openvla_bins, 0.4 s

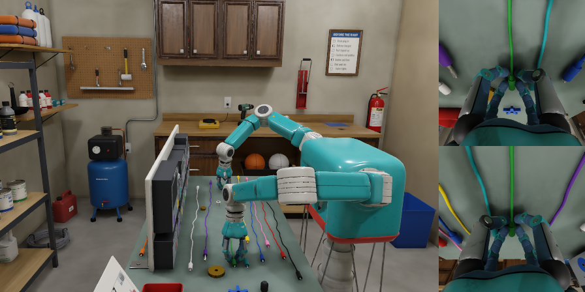R 23 215 1698, -3 90 43, -73 -32 61, 15, tips 0 -13 123, 15 0 123, 0 16 124, -16 0 124. L 48 370 1064, -2 100 4, 68 -2 73, 18, tips 0 15 123, 16 0 123, 0 -17 123, -17 0 123. Base. Camera 626, 2 -97 -24

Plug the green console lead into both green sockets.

128 128 128 128 128 128 21 128 130 128 124 128 128 128 128 128 128 128 128 128 128 128 128 128 128 26 128 126 128 123 128 128 128 126 128 126 128 128 128 128 128
